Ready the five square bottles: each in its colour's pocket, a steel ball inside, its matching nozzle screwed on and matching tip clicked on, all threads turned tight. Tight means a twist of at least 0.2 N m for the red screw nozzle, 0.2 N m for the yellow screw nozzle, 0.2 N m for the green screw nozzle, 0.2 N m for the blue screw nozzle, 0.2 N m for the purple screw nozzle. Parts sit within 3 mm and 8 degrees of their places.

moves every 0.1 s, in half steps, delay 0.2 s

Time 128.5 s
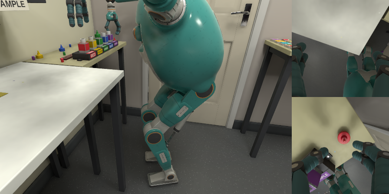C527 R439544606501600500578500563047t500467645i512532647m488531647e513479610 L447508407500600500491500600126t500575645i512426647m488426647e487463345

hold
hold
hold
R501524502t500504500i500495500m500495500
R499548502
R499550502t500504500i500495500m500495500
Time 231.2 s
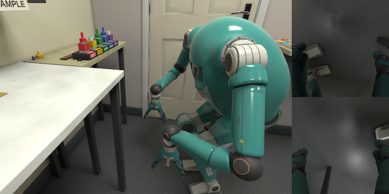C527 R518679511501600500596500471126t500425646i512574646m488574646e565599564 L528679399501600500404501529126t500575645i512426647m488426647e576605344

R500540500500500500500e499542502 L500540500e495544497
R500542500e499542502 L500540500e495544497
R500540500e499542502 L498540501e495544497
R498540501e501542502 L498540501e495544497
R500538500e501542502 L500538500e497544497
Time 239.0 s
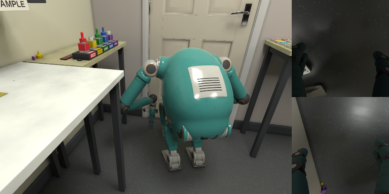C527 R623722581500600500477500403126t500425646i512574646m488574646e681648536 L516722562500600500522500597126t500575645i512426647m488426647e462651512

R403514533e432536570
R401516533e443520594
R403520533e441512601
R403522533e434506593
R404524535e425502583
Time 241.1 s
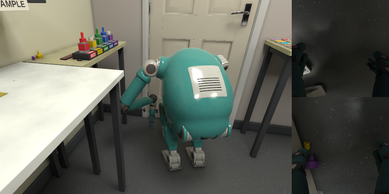C527 R554749608500600500477500403126t500425646i512574646m488574646e614655583 L516722562500600500522500597126t500575645i512426647m488426647e462651512

R505522511
R502520506
R498516501
R499514498
R502512499
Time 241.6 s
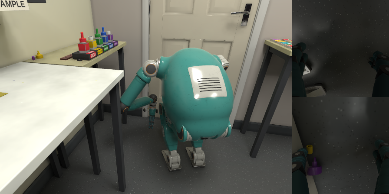C527 R555754611500600500478500402126t500425646i512574646m488574646e611654583 L516722562500600500522500597126t500575645i512426647m488426647e462651512

R500508500
Rt500501500
hold
hold
Rt500502500
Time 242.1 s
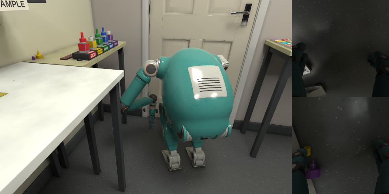C527 R555756611500600501477501403126t500424645i512574646m488574646e609654582 L516722562500600500522500597126t500575645i512426647m488426647e462651512

hold
R501502498t500502501
R498502494
R497502488
R496502486
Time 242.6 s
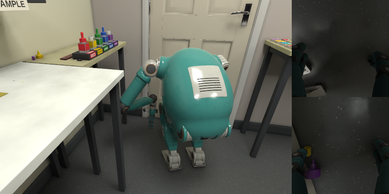C527 R555756611500600501478501403126t500424645i512574646m488574646e609654582 L516722562500600500522500597126t500575645i512426647m488426647e462651512

R496504486
R496504485t500503501
R496504485e494498502
R496506486t500504502e493494506
R499506490
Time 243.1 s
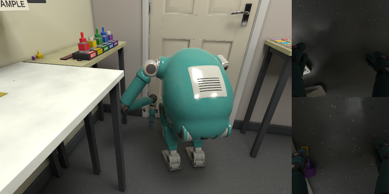C527 R553756609500600501478501403126t500424645i512574646m488574646e608655581 L516722562500600500522500597126t500575645i512426647m488426647e462651512

R500504492
R500498494
R501490496t500505502
R504484501
R508484512t500499500
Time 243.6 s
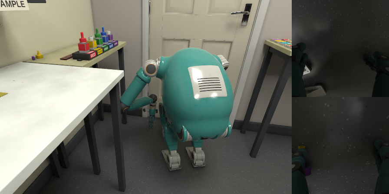C527 R552756606500600502478501403126t500424645i512574646m488574646e608654582 L516722562500600500522500597126t500575645i512426647m488426647e462651512

R506490515t500498499
Rt500498499
hold
R500500500
hold
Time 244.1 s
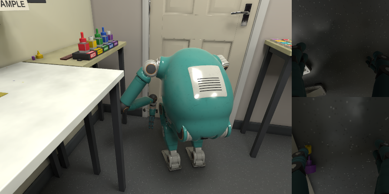C527 R553753608500600500478500402126t500426646i512574646m488574646e611654584 L516722562500600500522500597126t500575645i512426647m488426647e462651512

hold
hold
R499502511
R499506519
R500510516
R503514512
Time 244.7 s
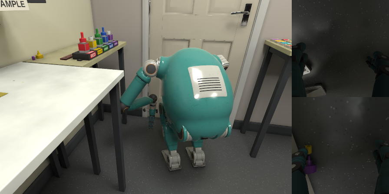C527 R554753608500600500478500402126t500425646i512574646m488574646e610653584 L516722562500600500522500597126t500575645i512426647m488426647e462651512

R502516506
R500514500
R502508499
R500504500
R497504497
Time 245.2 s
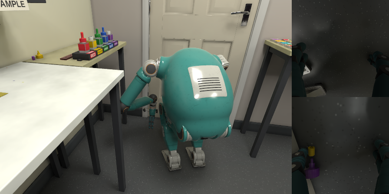C527 R554757611499600500478500403126t500425646i512574646m488574646e606652584 L516722562500600500522500597126t500575645i512426647m488426647e462651512

R496504495
R498504492
R495504489
R491502484
R493500481
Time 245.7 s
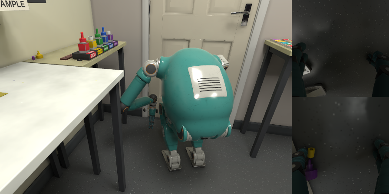C527 R553758610499600500478500403126t500425646i512574646m488574646e604653583 L516722562500600500522500597126t500575645i512426647m488426647e462651512

R492500479
R490500480
R488500480
R490500480
R490500480
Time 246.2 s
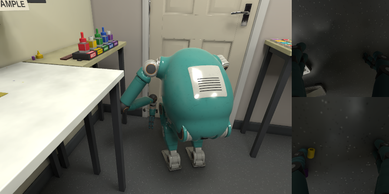C527 R551758605500600500478500402126t500425646i512574646m488574646e604654581 L516722562500600500522500597126t500575645i512426647m488426647e462651512

R490500480
R490500480
R493500481
R493500483e497498503
R494500485e495496505
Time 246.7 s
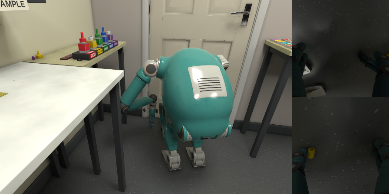C527 R548758600499600500478500402126t500425646i512574646m488574646e604655579 L516722562500600500522500597126t500575645i512426647m488426647e462651512

R495500489e497498503
R496498493e499502502
R497492497
R501486502
R504474507
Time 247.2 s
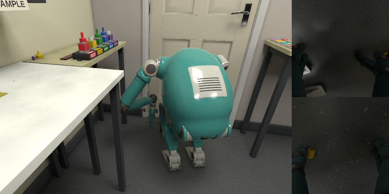C527 R546758596500600500478500402126t500425646i512574646m488574646e603654579 L516722562500600500522500597126t500575645i512426647m488426647e462651512

R505466511
R505478509
R501492504
hold
R500500500
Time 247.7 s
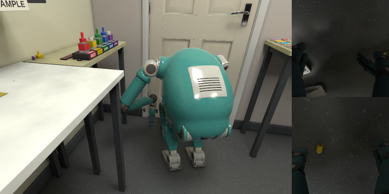C527 R547752598499600500478500402126t500425646i512574646m488574646e609654583 L516722562500600500522500597126t500575645i512426647m488426647e462651512

hold
hold
hold
hold
hold
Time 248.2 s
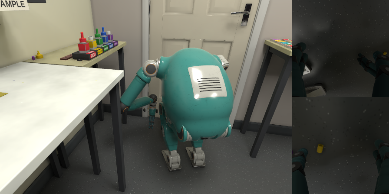C527 R547752598499600500478500402126t500425646i512574646m488574646e609654583 L516722562500600500522500597126t500575645i512426647m488426647e462651512

hold
hold
hold
hold
hold
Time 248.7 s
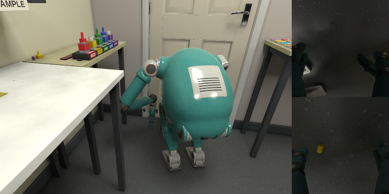C527 R547752598500600500478500402126t500425646i512574646m488574646e609654583 L516722562500600500522500597126t500575645i512426647m488426647e462651512

R501500502500502500500t500504500i500495500m500495500
R499502504500504500500t500512500i500488500m500488500
R500502508500508500500t500511500i500488500m500488500
R501502510500510500500t500510500i500489500m500489500
R501502512499512498500t500507500i500489500m500489500
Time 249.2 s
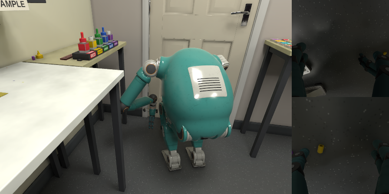C527 R547752598500600500476500403120t500430646i512568647m488568647e608654583 L516722562500600500522500597126t500575645i512426647m488426647e462651512

R502502514500512500500t500506500i500488500m500489500
R502504514500512500500t500505500i500489500m500489500
R502504514502512499500t500506499i500488496m500489497
R499502513502512499500t500507500i500488492m500488493
R502504514500512500500t500508499i500487485m500487487
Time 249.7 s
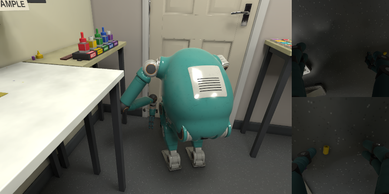C527 R548753602500600500466500406090t500443646i512550647m488550647e607653583 L516722562500600500522500597126t500575645i512426647m488426647e462651512

R500502515500512500500t500509498i500488488m500488487
R502502514500512500500t500510494i500490492m500490491
R501502512500512500500t500510490i500490497m500490496
R502504514500512500500t500511487i500494499m500494499
R500502515500512500500t500511490i500495500m500495500
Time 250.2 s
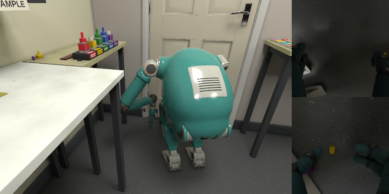C527 R548754605500600500455500411056t500456643i512529631m488530632e605653583 L516722562500600500522500597126t500575645i512426647m488426647e462651512

R500502515500512500500t500509494i500497500m500496500
R499502513500510500500t500506498
R501502510500510500500t500505500
R502502508500508500500t500506500i500499500
R502502506500504500500t500505499m500499499
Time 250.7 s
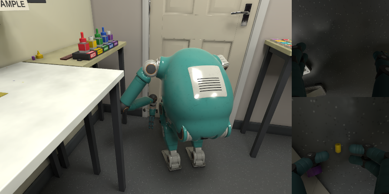C527 R548754609500600500446500416033t500472629i512522631m488522631e602652583 L516722562500600500522500597126t500575645i512426647m488426647e462651512

R501502504500502500500t500503500m500499500
Rt500501499i500498499m500498499
Rt500500501i500500501m500500501
Rt500499500i500500501m500501500
Rt500500501i500501500
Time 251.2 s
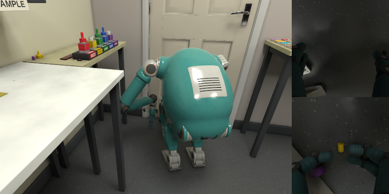C527 R548755610500600500442500419026t500478629i512521630m488520630e601651583 L516722562500600500522500597126t500575645i512426647m488426647e462651512

R503500497 B501501500
R509500494 B503503500
R514500490t500500499 B506506500
R517500487 B508508500
R521500486 B509509500
R521500486 B509509500
R521502486 B509509500
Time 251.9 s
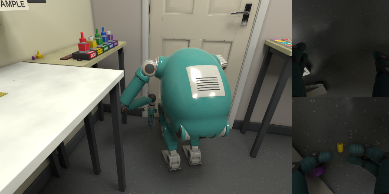C527 R548755610500600500442500418026t500478629i512521630m488521630e604653585 L514722564500600500522500597126t500575645i512426647m488426647e459651514

R519500486 B508509500
R516500489 B507507500
R509500494 B505505500
R505500496
R501500498
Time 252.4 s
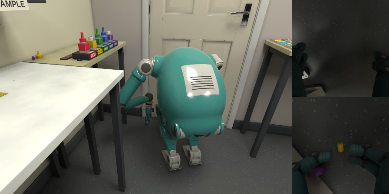C527 R548755610500600500442500419026t500478629i512521630m488521630e606655588 L509722567500600500522500597126t500575645i512426647m488426647e453651518

hold
hold
hold
R499510498
R499522496
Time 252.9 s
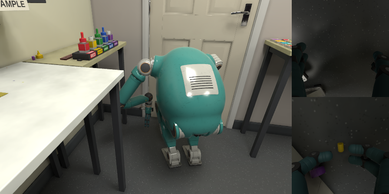C527 R548755610500600500442500418026t500478629i512521630m488521630e607655589 L508722568500600500522500597126t500575645i512426647m488426647e453651518

R499528496
R500526500
R498522501
R500516500
R500508500
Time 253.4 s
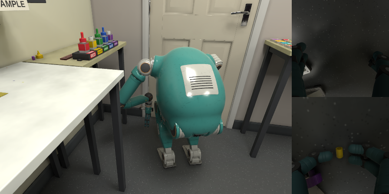C527 R548761610500600500442500418026t500478629i512521630m488521630e602656587 L508722568500600500522500597126t500575645i512426647m488426647e453651518

hold
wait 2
Rt500505500i500495500m500495500
R501500502500502500500
R501500502500500500500i500495500m500495500
Rt500503500i500495500m500495500
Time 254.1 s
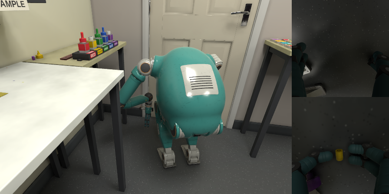C527 R548762610500600500442500419024t500479629i512520630m488520630e599655586 L508722568500600500522500597126t500575645i512426647m488426647e453651518

Ri500495500m500495500
Rt500503500i500495500m500495500
Rt500503500i500496500m500496500
Rt500504500
Rt500500499i500500499m500499499
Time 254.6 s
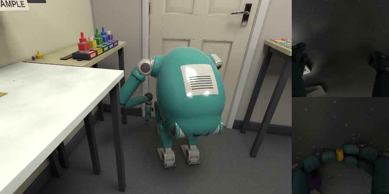C527 R548762610500600500442500419011t500484629i512512630m488512631e599655586 L508722568500600500522500597126t500575645i512426647m488426647e453651518

R500500500t500501498i500498498m500498498
R499494498t500502498m500497498
R499488498t500504498i500497499
R502486499t500503499
R502484501
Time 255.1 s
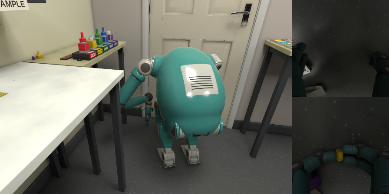C527 R548762610500600500442500418009t500485629i512511630m488511630e600656586 L508722568500600500522500597126t500575645i512426647m488426647e453651518

R500480500m500497499
R500480500
R502488499i500498500m500498500
R500496500
hold
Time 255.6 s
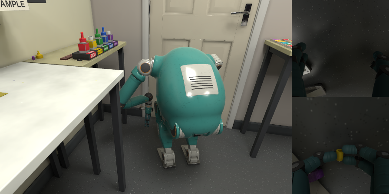C527 R548757610500600500442500418008t500486629i512510630m488511630e605656588 L508722568500600500522500597126t500575645i512426647m488426647e453651518

Rt500502500i500498499
R500498500
R501490496
R502480491
R504470484
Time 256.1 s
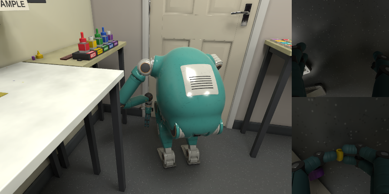C527 R548756610500600500442500418008t500486629i512511631m488511631e605656588 L508722568500600500522500597126t500575645i512426647m488426647e453651518

R510464476
R516468469
R522478465
R519486472t500502499
R515492479
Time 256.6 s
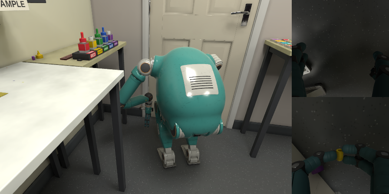C527 R550748604500600500442500418008t500486629i512511631m488511631e615657588 L508722568500600500522500597126t500575645i512426647m488426647e453651518

R507498488
R503500497
hold
hold
R502500499
R507500494500498500500
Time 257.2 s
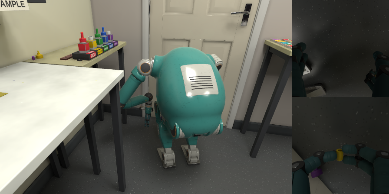C527 R553746600500600500442500418008t500486629i512511631m488511631e620657587 L508722568500600500522500597126t500575645i512426647m488426647e453651518

R517502485e519506486
R527502478500496500500e531512471
R540500471500494500500e545516461
R553498467500492500500e557516451
R565496466500490500500e567512440
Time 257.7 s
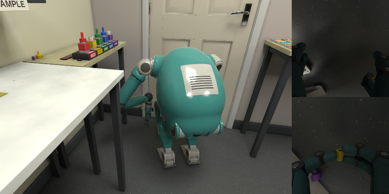C527 R558746596500600500444500417008t500486629i512511631m488511631e624659584 L508722568500600500522500597126t500575645i512426647m488426647e453651518

R576490467500490500500e575506434
R587484468500488500500e582500428
R596480472500486500500e587492424
R605472475500486500500m500497498e592480427
R606466479500484500500i500497499m500496498e589470430
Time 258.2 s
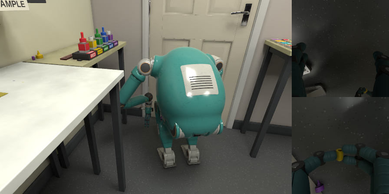C527 R579743586500600500453500412008t500486629i512511631m488511631e643661567 L508722568500600500522500597126t500575645i512426647m488426647e453651518

R599464483502482499500t500503498i500497498e579464433
R593462485502482499500t500504498i500496498m500496498e571460441
R584460487500484500500e562458452
R570462491499484498500t500503499i500497499e552460463
R554468493499486498500i500498499e540466472
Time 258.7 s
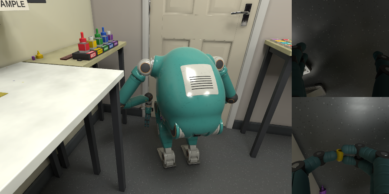C527 R604734582500600500467500406007t500486629i512510630m488510630e666653548 L508722568500600500522500597126t500575645i512426647m488426647e453651518

R538478496500490500500t500502499e528474482
R522488496m500497499e516484489
R508496498
hold
hold
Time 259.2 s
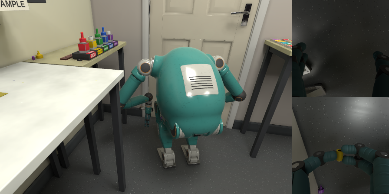C527 R617727580500600500477500403007t500486629i512510630m488510631e676644541 L508722568500600500522500597126t500575645i512426647m488426647e453651518

L507502511
L515506523
L526512541
L536518555
L540520562
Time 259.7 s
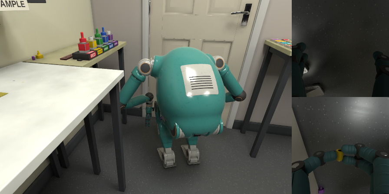C527 R617727580500600500477500403007t500486629i512510630m488510631e676644541 L509722571500600500522500597126t500575645i512426647m488426647e455652520

L542522561
L544526561e536514571
L542528561e529506577
L541528559e529502577
L542530557e538502570
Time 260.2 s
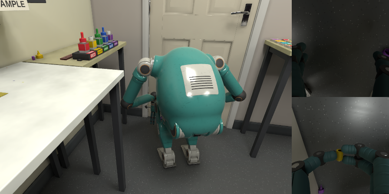C527 R617727580500600500477500403007t500486629i512510630m488510631e676644541 L521729588500600500523500597126t500575645i512426647m488426647e466659536

L542534555e544500563
L543538552e547496564
L541542551e549496559
L537540546e550494553
L530532533e537490546
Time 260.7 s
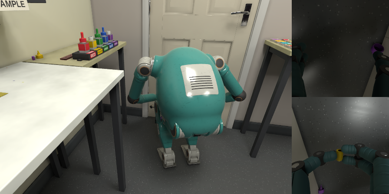C527 R617727580500600500477500403007t500486629i512510630m488510631e676644541 L533739604500600500522500597126t500575645i512426647m488426647e477659556

L518520522500500500500
L507510511
hold
L500500500
hold
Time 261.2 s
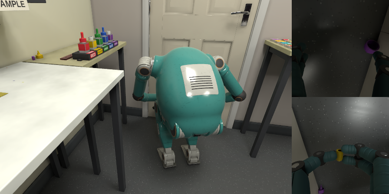C527 R617727580500600500477500403007t500486629i512510630m488510631e676644541 L538745611500600500522500597126t500575645i512426647m488426647e487657566

L498500501
L493504504
L488508509
Ri500499500m500497498 L487518512
L488526509
L495526504
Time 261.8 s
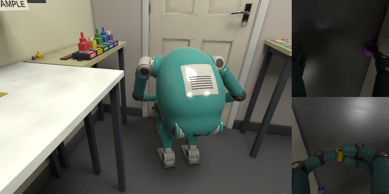C527 R617727580500600500477500403007t500486629i512510630m488510631e676644541 L536747612500600500522500597126t500575645i512426647m488426647e486657566

L498522501
L500522500
L502522499
L504518499
L502514499
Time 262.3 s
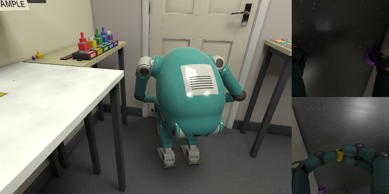C527 R617727580500600500477500403007t500486629i512510631m488510631e676644541 L535753613500600500522500597126t500575645i512426647m488426647e490657567

hold
L500502500
hold
hold
R496512501 L499500498
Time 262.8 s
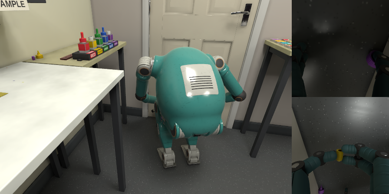C527 R617727580500600500477500403007t500486629i512510631m488510631e676644541 L536756613500600500522500597126t500575645i512426647m488426647e492658567

R493526504 L498500494
R491536505500498500500 L499500490
R489544505 L499500490
R487550506 L499500490
R487550506 L501500487
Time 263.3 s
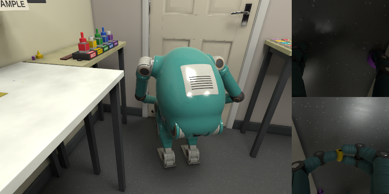C527 R616733580500600500478500403007t500486629i512510631m488510631e674647542 L536756611500600500522500597126t500575645i512426647m488426647e491658566

R487548506 L502500485
R486548504 L504500484
R487550506 L504500484
R489550507 L504500484e494498500
R487548506 L506500486e493496504
